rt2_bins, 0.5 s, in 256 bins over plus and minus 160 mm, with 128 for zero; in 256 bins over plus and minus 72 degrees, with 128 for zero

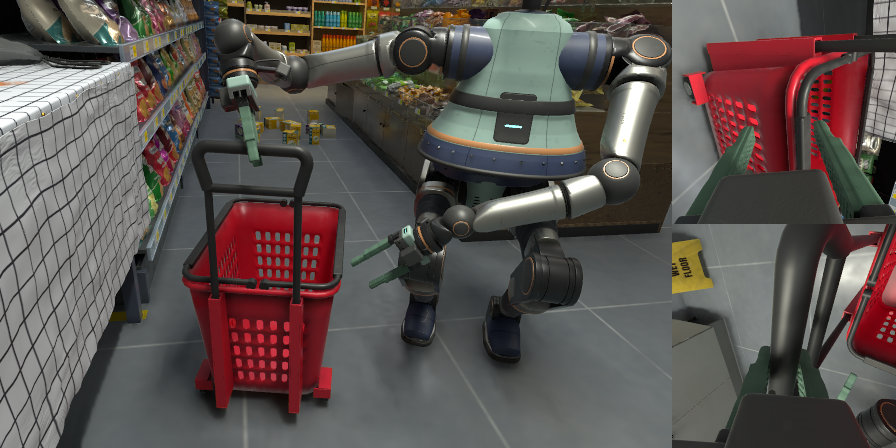R 431 -467 658, 42 35 -84, -85 -17 -50, 24. L 316 -265 392, 6 -78 -63, 15 -61 78, 58. Camera 1171 -154 895, -89 -19 -41, -23 97 5

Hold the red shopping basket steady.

0 120 140 132 128 128 132 254 129 119 123 128 128 127 70
